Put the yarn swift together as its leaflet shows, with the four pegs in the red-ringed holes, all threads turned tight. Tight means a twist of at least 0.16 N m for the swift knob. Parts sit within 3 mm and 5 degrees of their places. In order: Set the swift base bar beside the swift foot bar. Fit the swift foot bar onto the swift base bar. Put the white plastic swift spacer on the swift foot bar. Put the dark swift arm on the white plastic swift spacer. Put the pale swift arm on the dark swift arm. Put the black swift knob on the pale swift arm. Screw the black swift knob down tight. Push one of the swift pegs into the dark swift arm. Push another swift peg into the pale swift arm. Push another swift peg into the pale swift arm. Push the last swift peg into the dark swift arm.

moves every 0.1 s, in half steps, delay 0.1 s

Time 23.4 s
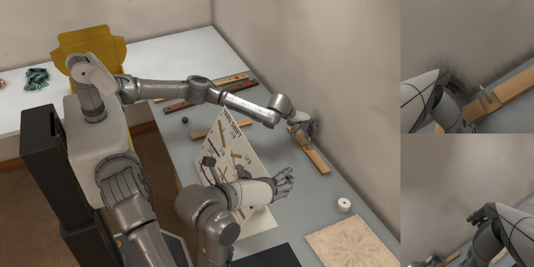C544 R530671387527543586595500470104t509490633i525612635m507613635r489613631e481726314 L599775520508599492405505470064t512489634i525409635m507409635r488408631e485719542

L497522501t501496500i500505500m500505500r500505500
L497526501t501496500i500505500m500505500r500505500
L496518502t501496500i500505500m500505500r500505500
L497508501t501496500i500505500m500505500r500505500
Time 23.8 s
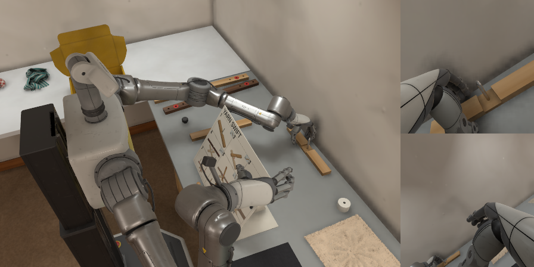C544 R530671387527543586595500470104t509490633i525612635m507613635r489613631e481726314 L599780520508599492405505470054t513485634i525415635m507415635r488414631e484721540

L497502501t501496500i500505500m500505500r500505500
Lt501496500i500505500m500505500r500505500
Lt501496500i500505500m500505500r500505500
Lt501496500i500505500m500505500r500505500
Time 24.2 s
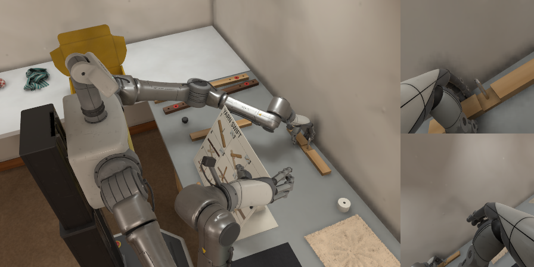C544 R529671387527543586595500470104t509490633i525612635m507613635r489613631e481726314 L599780520508599491405505470043t513481634i525422635m507422635r488420631e485721540

Lt501495500i500505500m500505500r500505500
Lt501495500i501500500m500499500r500505500
Lt501495500i500499500m500499500r500505500
Lt501491498i499505499m500503499r500502500
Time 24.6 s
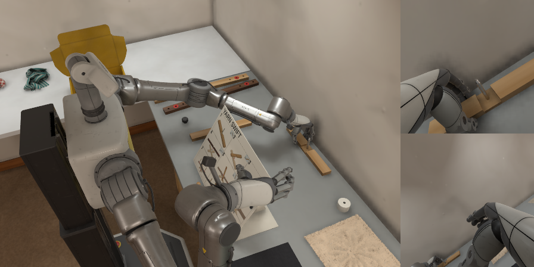C544 R529671387527543586595500470104t509490633i525612635m507613635r489613631e481726314 L599780520508599491405505470039t514478634i525423635m507423635r488425632e485721540

L497498501t502475494i498515497m500509498r500505499
Lt504461486i498523493m500512496r500507498
L497496501t505458484i498523492m499512496r500508498
L497494501t505457483i498524492m499513496
L497490501t505457483
L496476502t505457483e501484505
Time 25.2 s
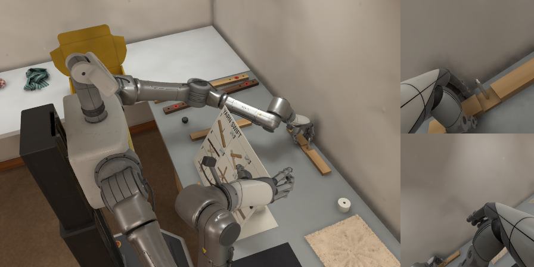C544 R530671387527543586595500470104t509490633i525612635m507613635r489613631e481726314 L599780520508599491405505470034t514476634i525426635m506426635r488426632e484721540

L493460503t505457483e501476514
L479434511500492500500t505457483e495474532
L463414522500482500500t505457483e484472551
L445412534498472499500t505457483e475476562
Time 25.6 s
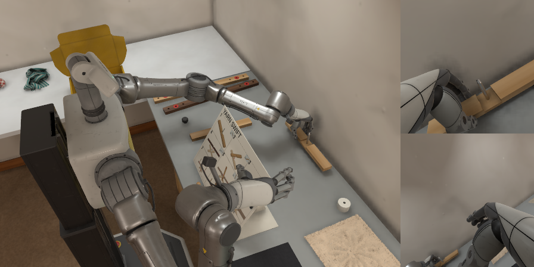C544 R530671387527542586595500470104t509490633i525612635m507613635r489613631e481726314 L595768522509599493407505464034t514476634i525426635m506426635r488426632e482716548

L429422544500466500500t505457483e470480561
L423428547499462502500t504457483e469482556
L423430547499460502500t504457483e471480548
L425432548501462503500t504457483
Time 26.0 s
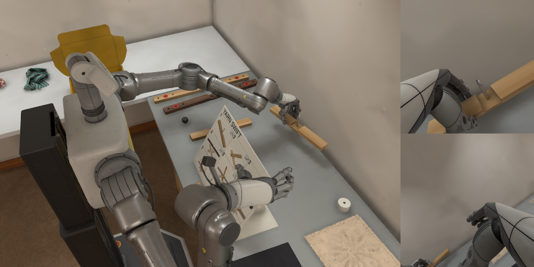C544 R529671388527542586595500470104t509490633i525612635m507613635r489613631e481727314 L580752532512599495420506440034t514476634i525426635m506426635r488426632e475712562

L425434548500462504500t504457483
L423438547498462503500t504457483
L424442545499462502500t504457483
L425446548499460502500t504457483
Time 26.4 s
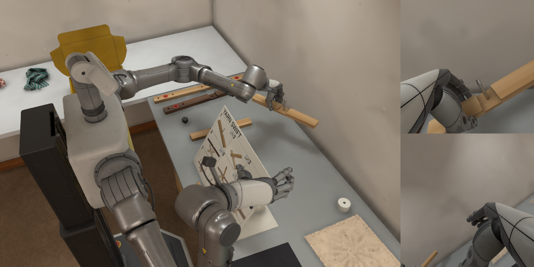C544 R530671388527542586595500470104t509490633i525612635m507613635r489613631e481727314 L564739541512599498440506420034t514476634i525426635m506426635r488426632e468709570

L425452548499460502500t504457483e479478527
L423460547499462502500t504457483e474458536
L423462547500462500500t504457483e471434541
L423466547500460500500t504457483e465422542
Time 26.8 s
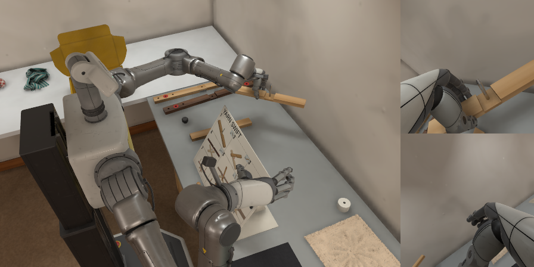C544 R530671388527542586595500470104t509490633i525612635m507613635r489613631e481727314 L549731551513599501465506407034t514476634i525426635m506426635r488426632e462701578

L423472547500460500500t504457483e463416538
L424478550500462500500t504457483e461420535
L424484550498462499500t504457483e454424531
L423500547498460499500t504457483e458430524
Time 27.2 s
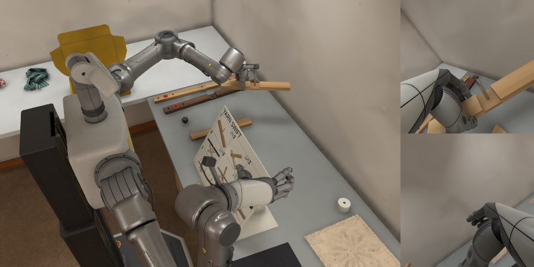C544 R530670387527542586595500470104t509490633i525612635m507613635r489613631e481727314 L535727560514599505489506401034t514476634i525426635m506426635r488426632e455688584

L426520546498462499500t504457483e458438519
L437550539497468501500t504457483e470458512
L449580530497474501500t504457483e483476506
L469598521500484500500t504457483e499512502
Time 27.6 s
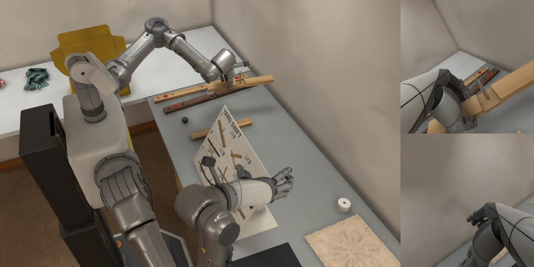C544 R529670388527543586595500470104t509490633i525612635m507613635r489613631e481727314 L520737570514599507516505401034t514476634i525426635m506426635r488426632e445675589

L485604510t504457483e511544497
L495610501500498500500t504457483i497524491e516558496
L496610500t504457483e520564493
L497606501t504457483e514568492
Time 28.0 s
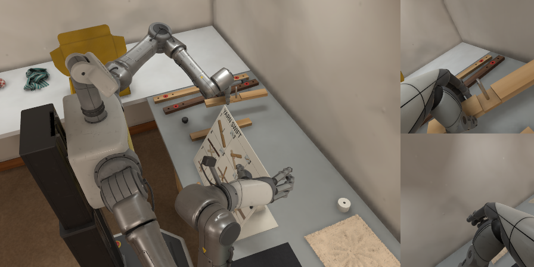C544 R530670388527543586595500470104t509490633i525612635m507613635r489613631e481726314 L518761571513599508520505402034t514476634i524426635m506426635r488426632e447686589

L496600500t503457483e510572492
L498576499t503457483
L498548499t503457483
L498520499t503457483
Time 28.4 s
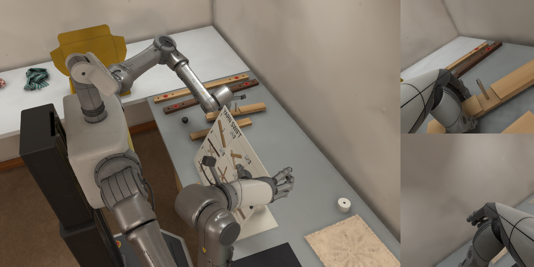C544 R530671388527543586595500470104t509490633i525612635m507613635r489613631e481726314 L518778571513599508520505402034t514476634i523426635m506426635r488426632e449697587

Lt503457483
L497498501t503457483
Lt503457483
Lt503457483
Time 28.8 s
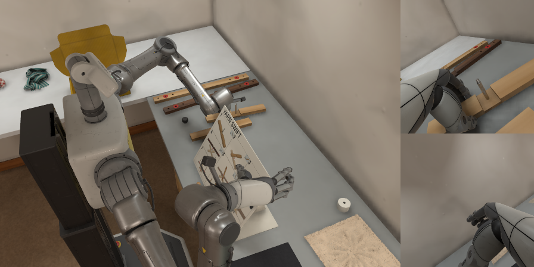C544 R530671388527543586595500470104t509490633i525612635m507613635r489613631e481727314 L518779571513599508519505402034t514476634i523426635m506426635r488426632e449698587

Lt503457483
L500496500t503457483
Lt502457483
Lt502457483
L498498499t502457483
Lt502457483
Lt502457483
L496500502500502500500t502457483
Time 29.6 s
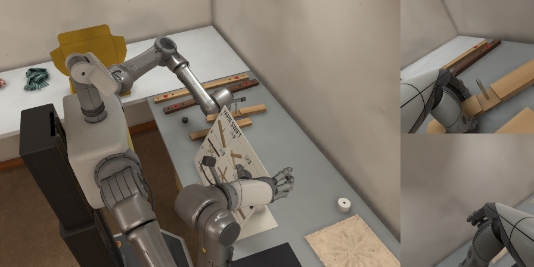C544 R530671388527543586595500470104t509490633i525612635m507613635r489613631e481727314 L518779571513599508519505402034t514476634i523426635m506426635r488426632e449698587

L493504503500504500500t502457483
L493504503498506499500t502457483
Lt502457483
Lt501457483
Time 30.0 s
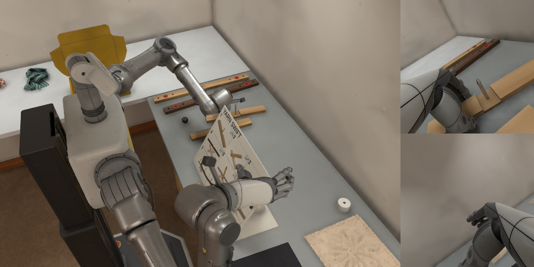C544 R530671388527543586595500470104t509490633i525612635m507613635r489613631e481727314 L518780571513599507516504401034t514476634i523426635m506426635r488426632e448698588

Lt501457483
Lt501457483
L498500499t500477494i500513497m500507498r500503499
Lt500499500i500501500m500501500r500501500
Lt500501500i500499500m500499500r500499500
L497500501500500500500
Lt500500499i500499500m500499500r500499500
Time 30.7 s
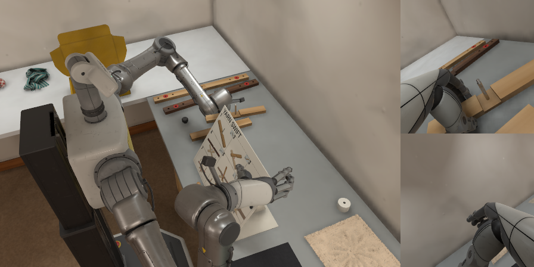C544 R529671388527543586595500470104t509490633i525612635m507613635r489613631e481727314 L518780571513599506516504401038t514479634i524424636m506425635r488425632e448698588

Lm500499500r500498500
Lt499504500i499495500m500495500r500495500
Lt499506500i500492500m500492500r500492500
Lt499509500i501490500m500490500r500490500
Lt498511500i501490500m500489500r501490500
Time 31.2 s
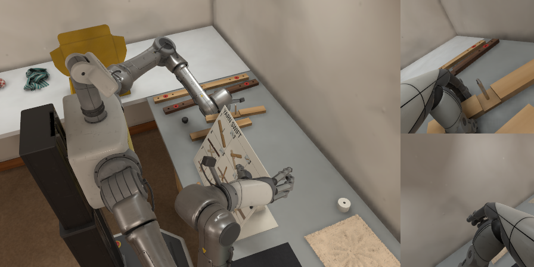C544 R529671388527543586595500470104t509490633i525612635m507613635r489613631e481727314 L518780571513599506516504401049t513483634i524418636m506418635r488418632e448698588

Lt498511500i501492500r501491500
Li500496500
hold
hold
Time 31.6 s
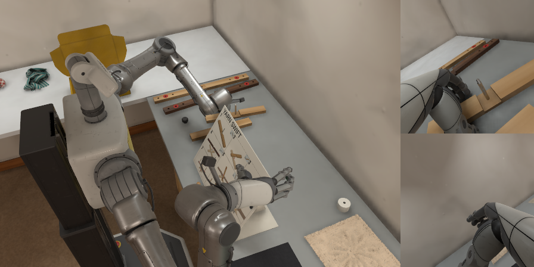C544 R530671388527543586595500470104t509490633i525612635m507613635r489613631e481727314 L518780571513599506516504401069t511494634i524409636m506409635r489408632e448698588

Lt500500499
Lt500499500
L498490499t500498500
L498474499t500497501
L497448501t501496500
L499420502
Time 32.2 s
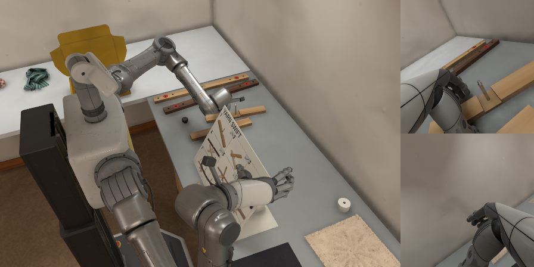C544 R530671388527543586595500470104t509490633i525612635m507613635r489613631e481727314 L518777571513599506516504401067t512492634i524409636m506409635r489408632e447695589

L498408499502508501500e490446508
L498416496501520503500e487444511
L499436495502530504500
L500460493502534504500
